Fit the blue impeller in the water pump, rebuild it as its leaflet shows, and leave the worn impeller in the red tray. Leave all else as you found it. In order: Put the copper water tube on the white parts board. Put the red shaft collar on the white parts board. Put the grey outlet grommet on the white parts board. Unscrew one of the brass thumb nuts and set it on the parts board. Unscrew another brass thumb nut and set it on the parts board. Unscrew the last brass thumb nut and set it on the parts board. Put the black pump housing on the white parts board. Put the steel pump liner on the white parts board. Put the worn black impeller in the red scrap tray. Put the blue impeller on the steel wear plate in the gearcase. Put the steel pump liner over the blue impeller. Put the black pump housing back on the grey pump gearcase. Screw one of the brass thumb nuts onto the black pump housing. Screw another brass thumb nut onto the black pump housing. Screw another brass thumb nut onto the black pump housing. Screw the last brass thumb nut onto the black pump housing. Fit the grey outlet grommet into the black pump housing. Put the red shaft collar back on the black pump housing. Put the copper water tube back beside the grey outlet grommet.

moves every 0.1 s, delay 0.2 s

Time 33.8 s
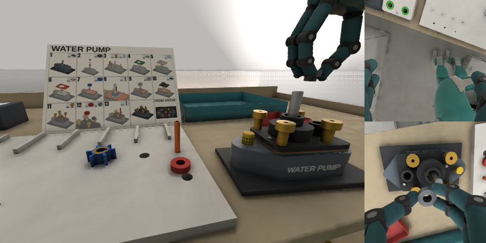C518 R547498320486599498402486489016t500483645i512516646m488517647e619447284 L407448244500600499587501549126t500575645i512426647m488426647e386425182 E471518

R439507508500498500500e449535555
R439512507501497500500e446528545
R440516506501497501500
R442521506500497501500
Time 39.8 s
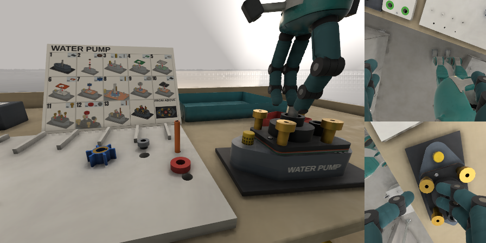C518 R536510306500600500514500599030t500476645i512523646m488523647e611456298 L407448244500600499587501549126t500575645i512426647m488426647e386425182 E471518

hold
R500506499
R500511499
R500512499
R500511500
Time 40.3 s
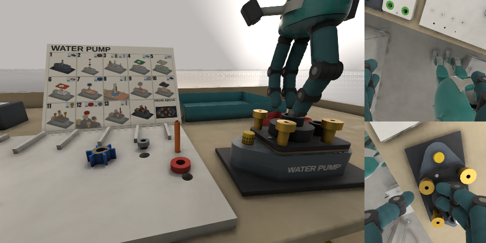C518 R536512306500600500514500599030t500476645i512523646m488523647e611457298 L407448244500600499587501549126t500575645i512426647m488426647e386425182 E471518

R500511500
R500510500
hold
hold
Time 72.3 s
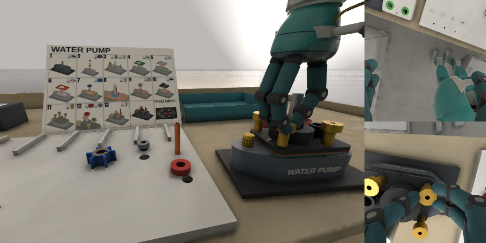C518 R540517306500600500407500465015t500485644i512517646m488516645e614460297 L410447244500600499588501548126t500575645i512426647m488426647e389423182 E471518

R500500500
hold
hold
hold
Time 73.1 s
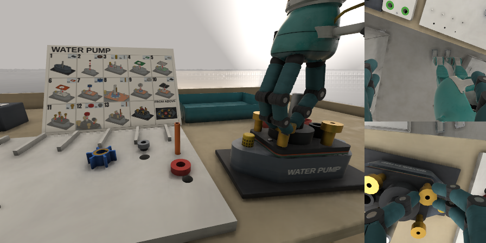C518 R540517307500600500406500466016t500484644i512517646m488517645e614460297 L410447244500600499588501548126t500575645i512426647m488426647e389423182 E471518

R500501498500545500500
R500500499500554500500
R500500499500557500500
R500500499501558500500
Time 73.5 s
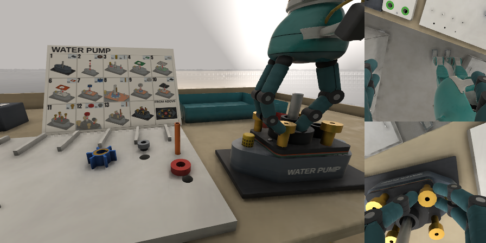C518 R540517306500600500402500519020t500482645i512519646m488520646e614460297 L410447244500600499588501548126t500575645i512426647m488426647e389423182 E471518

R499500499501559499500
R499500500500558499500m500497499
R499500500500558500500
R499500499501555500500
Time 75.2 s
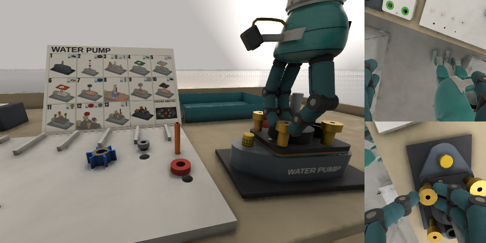C518 R539517305500600500494500600017t500484644i512518646m488518646e614459297 L410447244500600499588501548126t500575645i512426647m488426647e389423182 E471518

R500500500499443500500t500511496i500489497m500490497
R500500500500442500500t500513494i500488496m500489496
R500500500500441500500t500514494m500488496
R500500500499440500500
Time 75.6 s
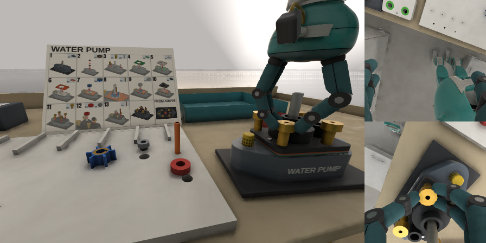C518 R540517306500600500425500566016t500484644i512517646m488518646e614459297 L410446244500600499588501548126t500575645i512426647m488426647e388423182 E471518

R499500499499441500500
R499500499499445500500e501499500
R499500499499467500500
R499500498499488500500
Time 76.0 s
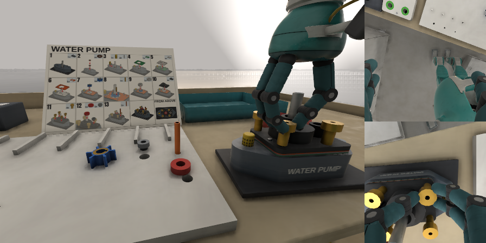C518 R540517306500600501401500483016t500484644i512517646m488517646e614460297 L410447244500600499588501548126t500575645i512426647m488426647e388423182 E471518

hold
hold
R500500500500500500500
hold
hold
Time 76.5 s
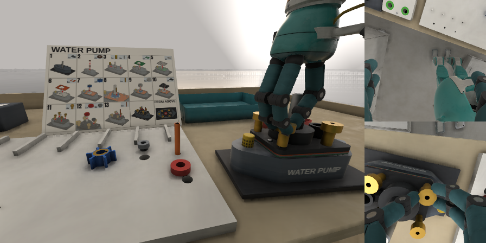C518 R540517307500600500407500464016t500484644i512516646m488517646e614460297 L410447244500600499588501548126t500575645i512426647m488426647e389423182 E471518

hold
R500500498500501500500t500512495i500491497m500491497
R499500497500505500500t500505498i500496499m500496499
R500500497500517500500t500499500i500501500m500501500
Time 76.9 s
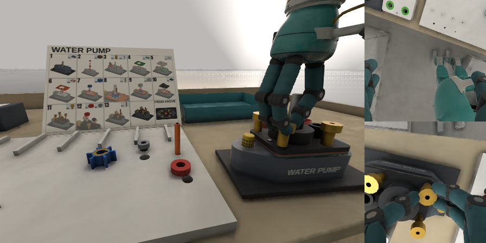C518 R540517307500600500407500464016t500484644i512516646m488517646e614460297 L410447244500600499588501548126t500575645i512426647m488426647e389423182 E471518

R500500497500531500500t500498500i500502500m500502500
R500500498500545500500i500503500
R500500499500555500500
R500500500500558500500
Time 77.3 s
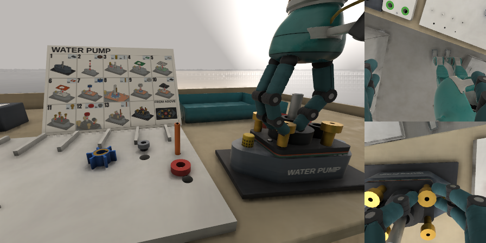C518 R540517306500600500400500498020t500482645i512517646m488520646e614460297 L410447244500600499588501548126t500575645i512426647m488426647e389423182 E471518

R499500500500558499500
R499500499500558499500
R499500499501559500500
R500500500501558500500
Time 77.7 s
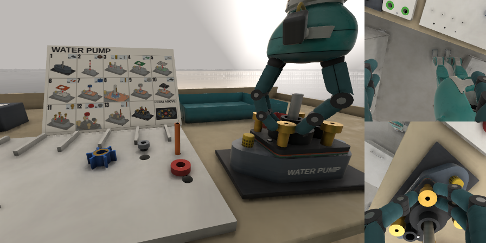C518 R539517305500600500443500582021t500481645i512519646m488520646e614460298 L410447244500600499588501548126t500575645i512426647m488426647e389423182 E471518

R500500500500554500500
R500500500500534500500
R500500500500512500500
Ri500499500m500499500
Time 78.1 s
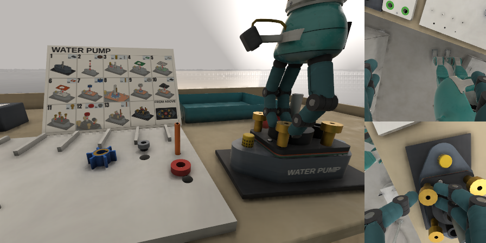C518 R539517305500600500510500600021t500481645i512520646m488520646e614460297 L410447244500600499588501548126t500575645i512426647m488426647e389423182 E471518

hold
Rt500502501i500501501m500497501
R500500499500499500500i500501500m500496500
R500500499500498499500m500499500
R500500500500497499500t500504498i500495498m500496498
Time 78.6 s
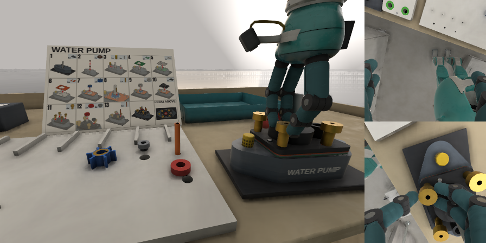C518 R539517305500600500514500599021t500482645i512521647m488519647e614459297 L410447244500600499588501548126t500575645i512426647m488426647e389423182 E471518

R500500500500494500500t500509496i500490497m500492497e501496499
R500500500500484501500t500513494i500487496m500489496
R500499500500471500500t500509496i500491497m500492497
R500499500500457500500i500491498m500492498
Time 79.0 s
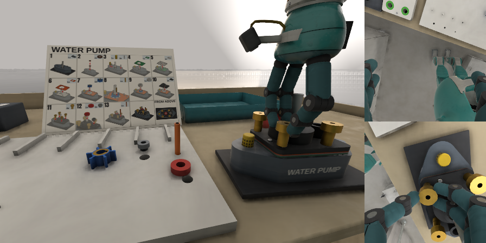C518 R539517305500600500501500600016t500485644i512519646m488517646e614459297 L410447244500600499588501548126t500575645i512426647m488426647e389423182 E471518

R500499500499447500500
R500499500499443500500t500511495i500490497m500491497
R500499500499442501500t500513495i500489497m500490497
R500499500499441501500t500514494i500488496m500488496
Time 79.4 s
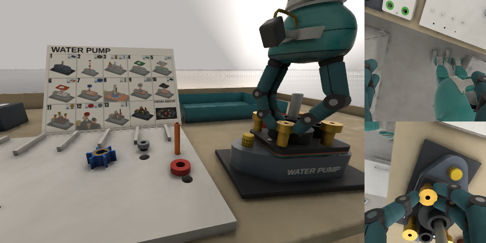C518 R540517306501600500432500574016t500485644i512518646m488517646e614460298 L410447244500600499588501548126t500575645i512426647m488426647e389423182 E471518

R500500500500441500500m500489496
R499500499500441500500
R499499499499446500500
R499499499499466500500e498499501
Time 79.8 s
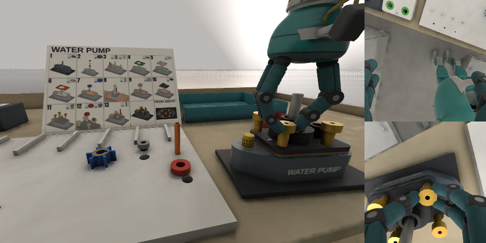C518 R540517306500600501400500494015t500485644i512517646m488516646e614461297 L410447244500600499588501548126t500575645i512426647m488426647e389423182 E471518

R499500498499488500500
hold
hold
R500500500500500500500
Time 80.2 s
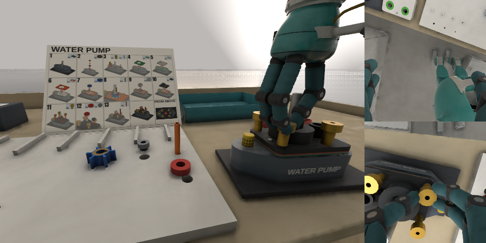C518 R540517306500600500407500464015t500484645i512517646m488516646e614460297 L410447244500600499588501548126t500575645i512426647m488426647e389423182 E471518

hold
hold
hold
R500500498500502500500t500512495i500491497m500491497
R499499498500505500500t500505498i500496499m500496499
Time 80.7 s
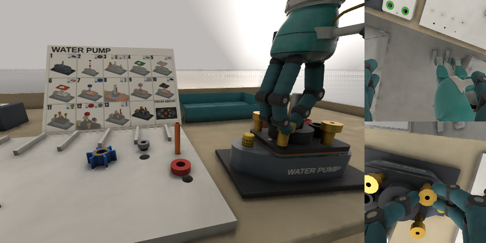C518 R540517307500600500407500463015t500484644i512517646m488516646e614460297 L410447244500600499588501548126t500575645i512426647m488426647e389423182 E471518

R499499497500517500500t500499500i500501500m500501500
R500500497500531500500t500499500i500502500m500502500
R500500498500545500500t500499500i500503500m500502500
R500500498500554500500
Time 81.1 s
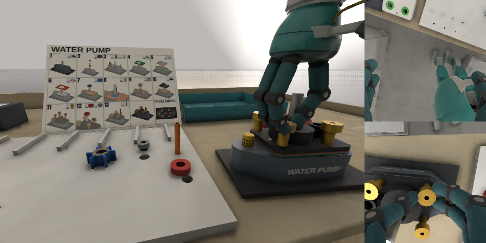C518 R540517306500600500402500482018t500482645i512517646m488517646e614460297 L410447244500600499588501548126t500575645i512426647m488426647e389423182 E471518

R500500499500558499500i500501500
R500500500500559499500
R499500500501559500500i500499500m500498499
R499500499501559500500
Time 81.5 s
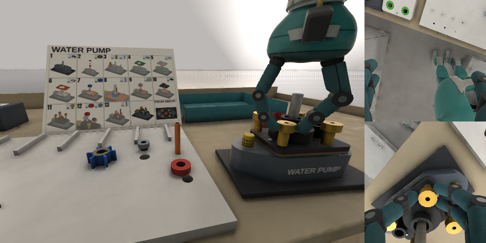C518 R540517306500600500426501567021t500482645i512520646m488520647e614460298 L410447244500600499588501548126t500575645i512426647m488426647e389423182 E471518

R499500499500558500500m500498499
R499500499500554500500
R500500500500534499500
hold
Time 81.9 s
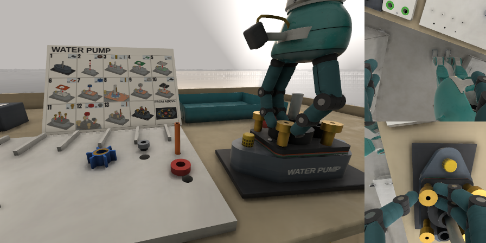C518 R539517305500600500494500600021t500482645i512519646m488520646e614460298 L410447244500600499588501548126t500575645i512426647m488426647e389423182 E471518

R500500500500502500500m500497499
hold
hold
R500499499501498500500t500502500i500501500m500501500
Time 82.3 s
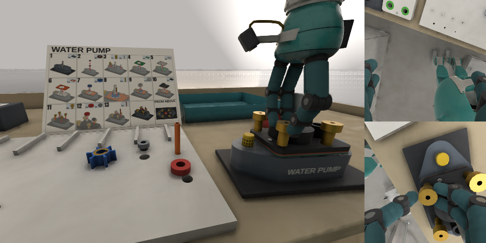C518 R539517305500600500514500599021t500482645i512519646m488520646e614460298 L410447244500600499588501548126t500575645i512426647m488426647e389423182 E471518

Rt500503499i500497499m500498500
R500500499500497500500t500508497i500493498m500494499
R500500500500494500500t500511496i500490497m500491498
R500499500500484500500t500510496i500490497m500491497e501496499
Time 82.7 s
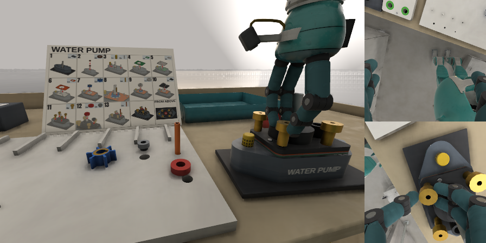C518 R539517305500600500511499599019t500484644i512519646m488520646e614460298 L410447244500600499588501548126t500575645i512426647m488426647e389423182 E471518

R500498500499471500500t500511496i500490497m500491497
R501497500499457500500t500512496i500489497m500490497
R501497500500447501500t500513494i500488496m500488496
R500497500500442501500t500514494i500487496
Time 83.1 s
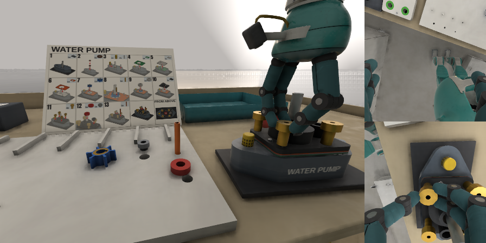C518 R540517305501600500470500595017t500485645i512518646m488519646e614459298 L410447244500600499588501548126t500575645i512426647m488426647e389423182 E471518

R500497500500442500500t500515493m500487495
R500497500499441500500
R499497500499441500500
R499498500500442500500
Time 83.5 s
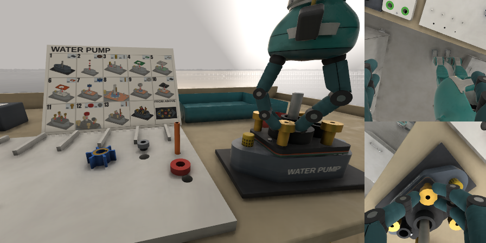C518 R540517306500600501412500547016t500485645i512517646m488519646e614459297 L410447244500600499588501548126t500575645i512426647m488426647e388423182 E471518

R499498500500446500500
R499498499499466500500
hold
R499498498500498500500
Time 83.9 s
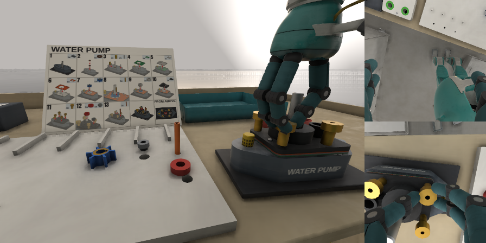C518 R540517306500600500406500466016t500484645i512517646m488518646e614461297 L410447244500600499588501548126t500575645i512426647m488426647e389423182 E471518

hold
Rt500512495i500491497m500491497
R499499498500502500500t500504499i500497499m500497499
R499501498500505500500t500499500i500501500m500501500
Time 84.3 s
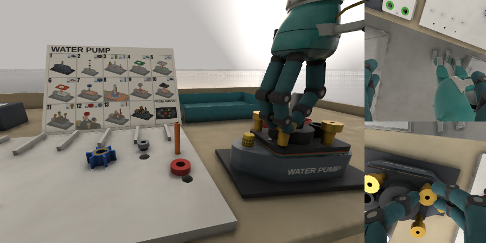C518 R540517306500600500407500464016t500484645i512516646m488518646e614461297 L410447244500600499588501548126t500575645i512426647m488426647e389423182 E471518

R499501498500517500500t500498500i500502500m500502500
R500501498500532500500i500503500m500503500e500495499
R500500499500545500500m500502500
R500500499500554500500
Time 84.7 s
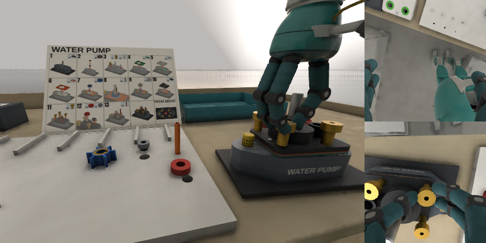C518 R540517306500600500401500489021t500481645i512518646m488520646e614460298 L410447244500600499588501548126t500575645i512426647m488426647e389423182 E471518

R500500499500558500500m500499500
R500500499501558500500m500498500
R499500499501558500500t500499500
R499500499500558500500
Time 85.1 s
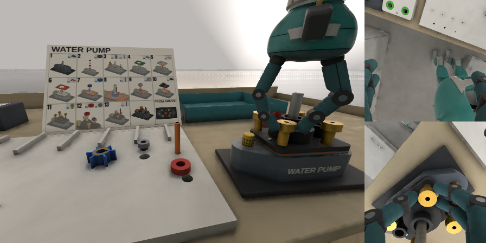C518 R540517306500600500427500568022t500481645i512520646m488521646e614459297 L410447244500600499588501548126t500575645i512426647m488426647e389423182 E471518

R499500500500558500500
R499500500500554500500
R500500500501533500500m500498499
R500500500500512500500
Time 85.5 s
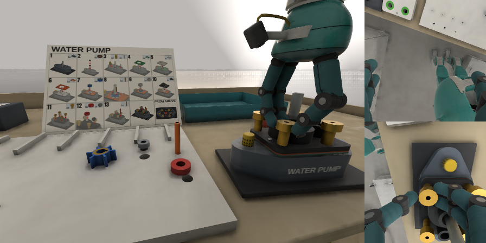C518 R539517305500600500503500600022t500480645i512520646m488520646e614459298 L410447244500600499588501548126t500575645i512426647m488426647e389423182 E471518

R500500500500502500500m500499500
hold
hold
R500499499500499500500t500503500m500497500
R500499499500498500500m500496500
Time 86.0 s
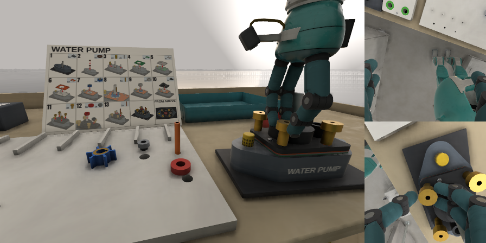C518 R539517306500600500514500599022t500480645i512520647m488519646e614459298 L410447244500600499588501548126t500575645i512426647m488426647e389423182 E471518

R500500500500497500500t500503499i500497499m500498499
R500500500500495500500t500507497i500492498m500494498
R500499500500484500500t500513494i500488496m500489496
R501498500499471500500t500513494i500487496m500488496
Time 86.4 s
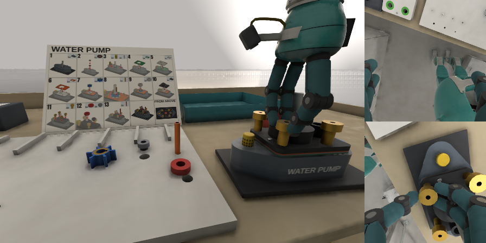C518 R539517305500600500511500599020t500483645i512520647m488519647e614459298 L410447244500600499588501548126t500575645i512426647m488426647e389423182 E471518

R501497500499457500500t500511496i500490497m500490497e500497499
R501496500500447500500t500512495i500489496m500489496
R501497500500442500500
R500498500500442500500
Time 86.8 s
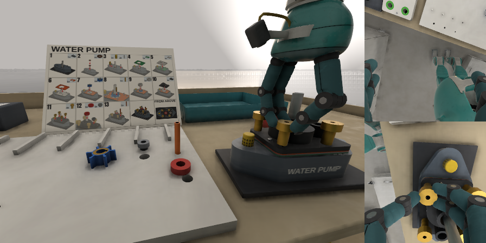C518 R540516306500600500460500592015t500485644i512517646m488517646e614459297 L410446244500600499588501548126t500575645i512426647m488426647e389423182 E471518

R500497500499441501500
R500498500499441501500
R499498500500442500500
R499498499500446500500
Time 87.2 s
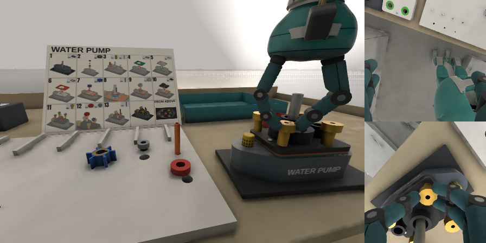C518 R540517306500600500407500537015t500485644i512517646m488517646e614460297 L410447244500600499588501548126t500575645i512426647m488426647e389423182 E471518

R499498499499466500500
R499498498499488500500
hold
hold
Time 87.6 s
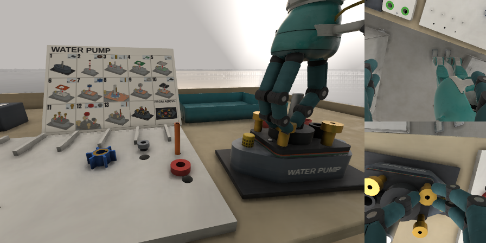C518 R540517306500600500406500466015t500485644i512517646m488517646e614461297 L410447244500600499588501548126t500575645i512426647m488426647e389423182 E471518

R499499498500502500500t500510496i500494498m500493497
R499501498500505500500t500503499i500498499m500497499
R500501498500517500500t500499500i500501500m500501500
R500500498500532500500t500498500i500502500m500502500
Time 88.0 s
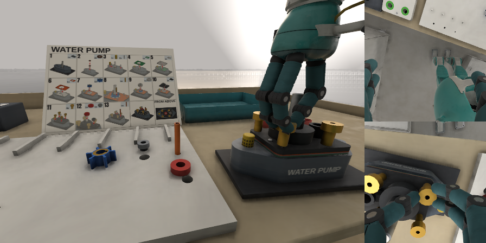C518 R540517306500600500406500466015t500484644i512516646m488516646e614461297 L410447244500600499588501548126t500575645i512426647m488426647e389423182 E471518

R500500498500545500500i500502500m500502500
R500500498500554500500e499495499
R500500499500558500500
R500500499501559500500
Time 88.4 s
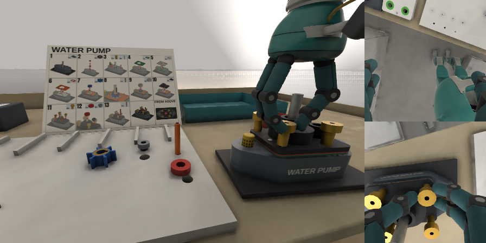C518 R540517306500600500400500507020t500481645i512518646m488519646e614461298 L410447244500600499588501548126t500575645i512426647m488426647e389423182 E471518

R499500499501559499500
R499500499500559499500
R499501500500558500500m500498499
R499500500501554500500
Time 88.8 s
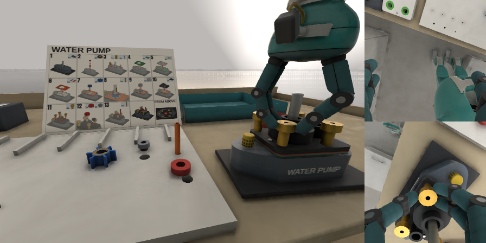C518 R540517305500600500443500582021t500481645i512519646m488520646e614460298 L410447244500600499588501548126t500575645i512426647m488426647e389423182 E471518

R500500500501534500500i500499500
R500500499500511500500m500498500
hold
R500500500500500500500
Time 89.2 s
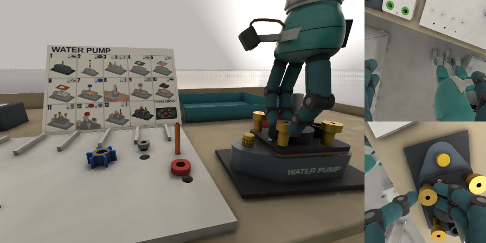C518 R539517306500600500514500599021t500482645i512519646m488520646e614460298 L410447244500600499588501548126t500575645i512426647m488426647e389423182 E471518

Rt500502501i500501501m500500501
R500500499500499500500t500501500i500499500m500499500
R500500499500498500500t500507497i500494498m500494498
R500500500500497501500t500512495i500489496m500488496
R500499500500495501500t500514494i500488496m500487495
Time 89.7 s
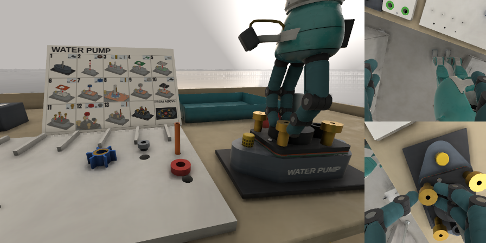C518 R539517305500600500513500599020t500483645i512520646m488520647e614460298 L410447244500600499588501548126t500575645i512426647m488426647e389423182 E471518

R500498500500484500500i500488496
R500498500500471500500i500488496m500488496
R500497500500457500500e501496499
R501496500500447500500t500514494
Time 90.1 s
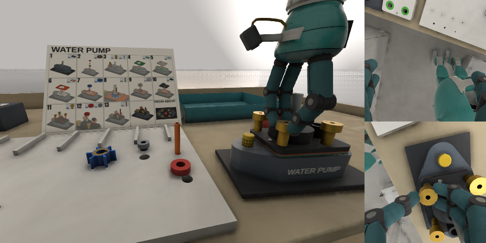C518 R539517305500600500495500600016t500484644i512518646m488518646e614460297 L410447244500600499588501548126t500575645i512426647m488426647e389423182 E471518

R500496500499442500500
R500497500499442500500
R500497500500442501500
R499497500500441501500
